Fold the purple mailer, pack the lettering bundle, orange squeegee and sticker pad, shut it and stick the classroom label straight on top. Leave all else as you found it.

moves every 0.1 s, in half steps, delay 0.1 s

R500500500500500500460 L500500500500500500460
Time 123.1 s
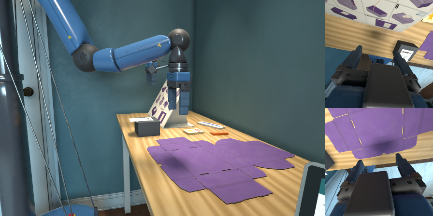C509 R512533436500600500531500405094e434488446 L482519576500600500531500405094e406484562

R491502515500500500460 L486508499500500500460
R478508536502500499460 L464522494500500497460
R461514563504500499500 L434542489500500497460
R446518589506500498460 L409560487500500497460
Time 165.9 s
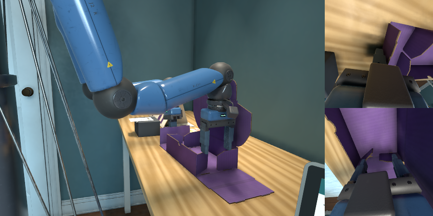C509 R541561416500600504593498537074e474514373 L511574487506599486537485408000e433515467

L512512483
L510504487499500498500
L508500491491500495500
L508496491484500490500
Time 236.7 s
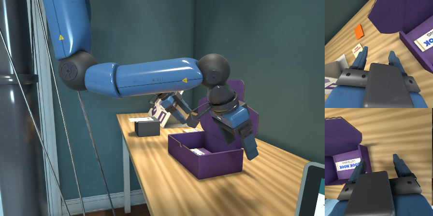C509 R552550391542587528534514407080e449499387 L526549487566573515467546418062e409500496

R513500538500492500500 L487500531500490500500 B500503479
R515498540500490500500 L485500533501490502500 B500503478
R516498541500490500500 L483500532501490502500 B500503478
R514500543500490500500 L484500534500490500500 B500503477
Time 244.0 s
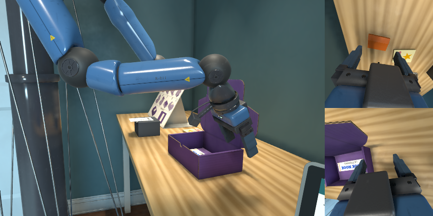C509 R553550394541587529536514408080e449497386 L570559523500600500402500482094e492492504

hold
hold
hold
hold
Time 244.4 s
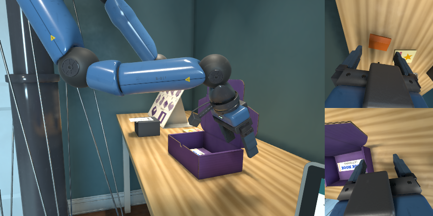C509 R553550394541587529536514408080e449497386 L570559523500600500402500481094e493491504

L499526498
L497552500
L497558500
L500554500
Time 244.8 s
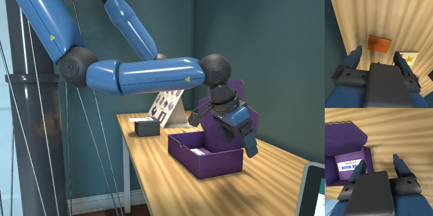C509 R553550394541587529536514408080e449497386 L570565523500600500402500482094e494491505

L499548498
L500540500500500497500
L498524501
hold
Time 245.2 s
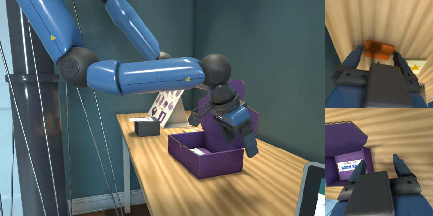C509 R553550394541587529536514408080e449497386 L570576523500600500402500482094e497489505

L500498500
hold
L499498498500500500482
L500500497500496500500
L503500497500494500500
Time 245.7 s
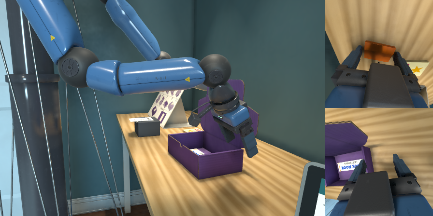C509 R553550394541587529536514408080e449497386 L570577523501600500402501481094e497489505

L503500497500496500500
hold
hold
L498500501
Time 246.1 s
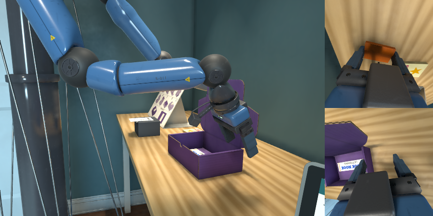C509 R553550394541587529536514408080e449497386 L570577522501600500402501479081e498488505

L498500501500500500494
L498496501
L500482500
L500462500
L500436500
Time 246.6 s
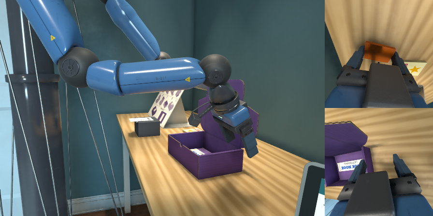C509 R553550394541587529536514408080e449497386 L570575522501600500402501479081e497489505

L493416498
L472416494500496500500
L444432492498492501500
L412462482498490501500
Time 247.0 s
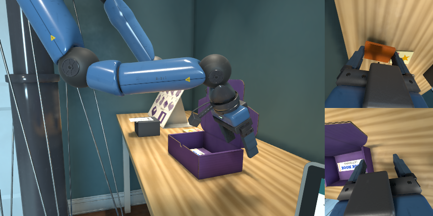C509 R553550394541587529536514408080e449497386 L566557522501600500403501477081e489494503

L388486468500488500500
L381496453500486500500
L386496443498488501500
L393494433498490501500
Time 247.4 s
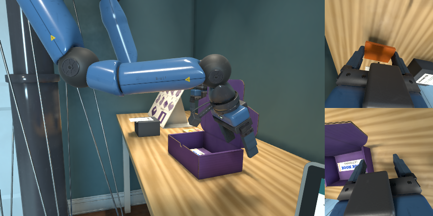C509 R553550395541587529536514408080e449497386 L543553514502600500405502468081e467504498

L400494422498490501500
L409492412
L420490403498496501500
L434490394498500501500
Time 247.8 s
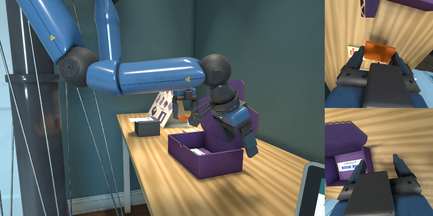C509 R553550394541587529536514408080e449497386 L522551496502600500407502463081e445507493

L450492386
L473492379500506500500
L496496376500508500500
L521500374498508501500
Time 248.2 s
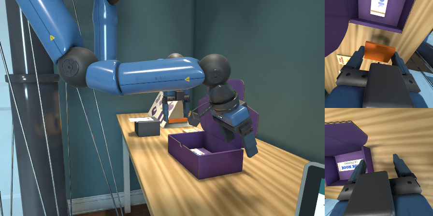C509 R553550394541587529536514408080e449497386 L513549474502600501407502464081e436507494

L540504379498506501500
L557510386
R500500500 L568514390
L574516398498498501500
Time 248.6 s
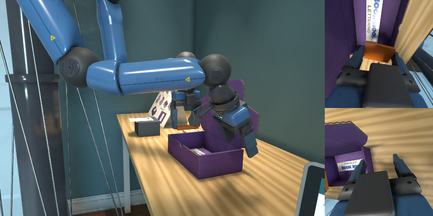C509 R553550394541587529536514408080e449497386 L523551446501600501405502468081e452507488

L575518405498494501500
L561516426498494501500
L543510449497496500500
L522506474
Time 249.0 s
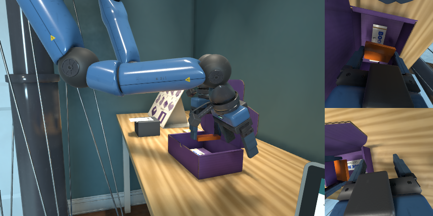C509 R553550394541587529536514408080e449497386 L537554428500600501406500465081e470501474

L506502492499498498500
hold
L500498500
L502502499
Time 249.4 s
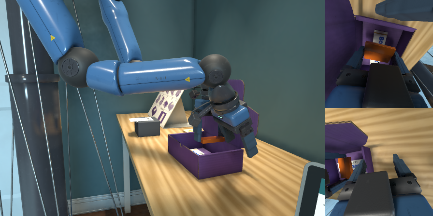C509 R553550395541587529536514408080e449497386 L538555426501600500407500464081e473500472

L500518497
L499536498
L498552501
L498560501
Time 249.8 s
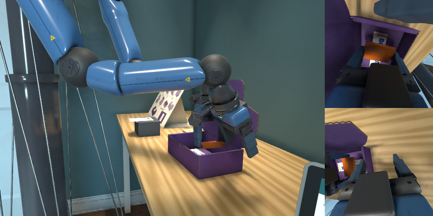C509 R553550394541587529536514408080e449497386 L538560425500600500407500464081e473500472

L500552500
L500538500
L500528500
L500522500
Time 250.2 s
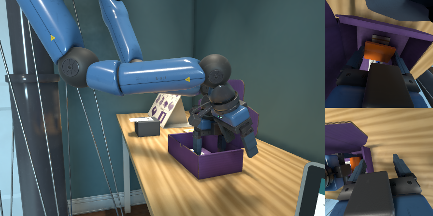C509 R553550394541587529536514408080e449497386 L538571425500600500407500464081e474499471

L500512500
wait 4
L500498500500500500510
hold
hold
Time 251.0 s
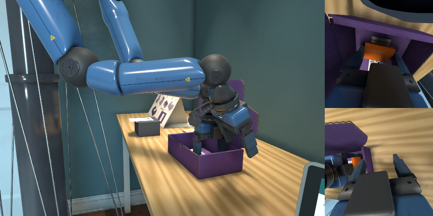C509 R553550394541587529536514408080e449497386 L538573425501600500407500464081e474499471

hold
L498500501
hold
hold
hold
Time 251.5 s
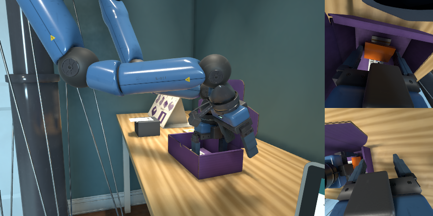C509 R553550394541587529536514408080e449497386 L538573425501600500407500464091e474499471

L500488500
L500468500
L500444500
L500424500
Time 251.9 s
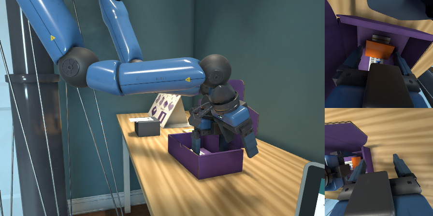C509 R553550394541587529536514408080e449497386 L538568425501600500407500464091e473499471

L493422516501492492500
L481438549499480477500
L470456579496470464500
L465468599496464457500
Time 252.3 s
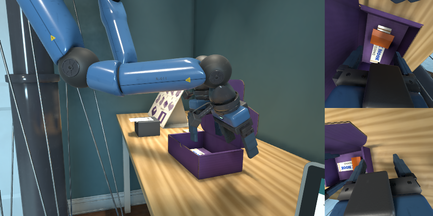C509 R553550394541587529536514408080e449497386 L536553432512599500411511455091e466503476

L463472606495460453500
L463472606495460453500
L464474605495460453500
L465474602495460453500
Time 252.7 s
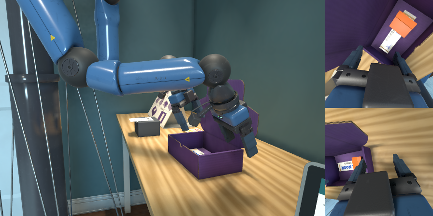C509 R553550395541587529536514408080e449497386 L529548452541591503433532434091e440507495

L469476588495466460500
L475480567497476471500
L485488541499486480500
hold
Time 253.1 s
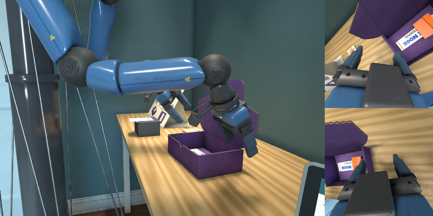C509 R553550395541587529536514408080e449497386 L522542472565575513464545418091e419502509

hold
hold
L500500500
hold
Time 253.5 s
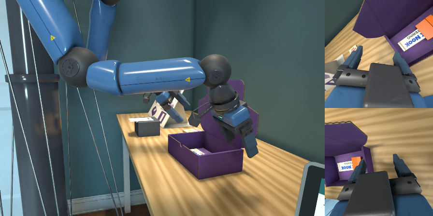C509 R553550394541587529536514408080e449497386 L522542473567573514466547418091e417501511

R499498498 B500499501
R497498497 L500500500 B500499503
R496500495500502500500 L503500497 B500498504
R498500494 L505500496500502500500 B501498505
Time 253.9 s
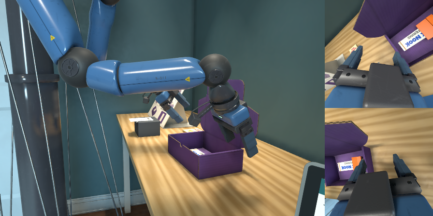C509 R553550395541587529536514408080e449497386 L521542473567573515467547418091e417501511

R498500494500502500500 L502500496 B501497506
R496500493500504500500 L503500495500504500500 B501496508
R495500491500504500500 L505500493 B500495509
R494498489500504500500 L503498495500504500500 B501495510
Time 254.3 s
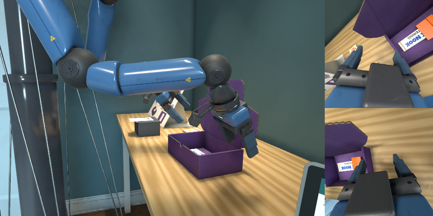C509 R553550395541587529536514408080e449498385 L522542473567573514467547418091e416502509

R491498489500504500500 L505498493500506500500 B501495511
R491500486500506500500 L506500492500506500500 B501494512
R491502486500506500500 L506500492500504500500 B501493513
R491500486500506500500 L506500492500506500500 B502493515
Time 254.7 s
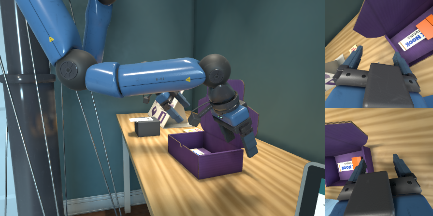C509 R553550395541587529535514407080e449499384 L522542473567573514466547418091e414502506

R492498484500506500500 L508500491500506500500 B502492516
R490500482500506500500 L508500491500506500500 B501492517
R489502480500506500500 L510498490500508500500 B501491517
R488500482500508500500 L508498488500508500500 B502491518
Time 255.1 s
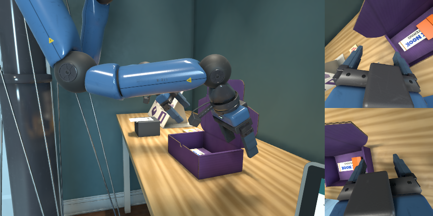C509 R553550395541587529536514408080e449500382 L522542473566573515467547418091e412502502

R488498482500508500500 L508500488500508500500 B502490519
R489500480500508500500 L511500488500508500500 B502490520
R489500478500508500500 L511500488500508500500 B502490521
R488498479500508500500 L510498487500508500500 B502490522
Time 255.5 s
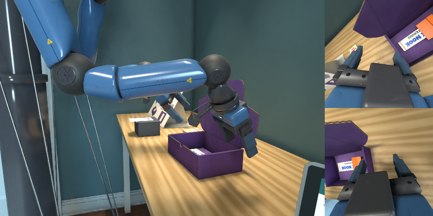C509 R553550395541587529536514408080e449501379 L522542473567573514466547418091e410503497

R488500479500508500500 L511498488500508500500 B502489522
R487500477500510500500 L511500488500508500500 B502489522
R487500477500510500500 L511500485500510500500 B502489523
R485500476500508500500 L511500485500510500500 B502488524
